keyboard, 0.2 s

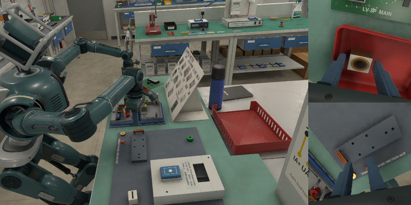R -98 569 827, -1 100 0, -24 0 -97, 25. L -187 675 1388, 0 100 0, 61 0 -79, 50. Base. Camera 710, -2 51 86, 100 5 0

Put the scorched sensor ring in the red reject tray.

L> r28 s3 e1
